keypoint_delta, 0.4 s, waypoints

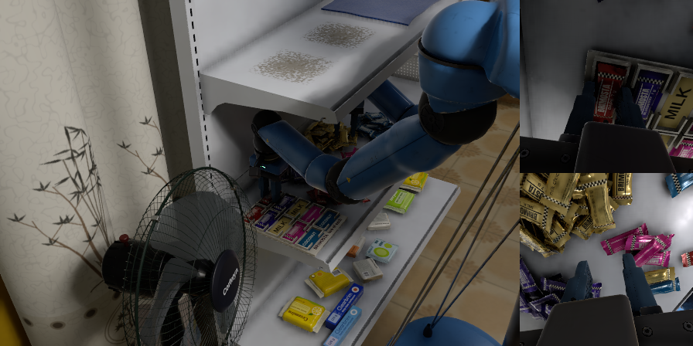R 213 872 1449, -2 100 3, 100 3 -7, 37. L -17 932 1227, 0 100 0, 82 0 -57, 27. Base. Camera 1669, -3 57 82, 100 5 0

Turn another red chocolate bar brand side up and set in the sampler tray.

L500503500511501492487501509 B500500500
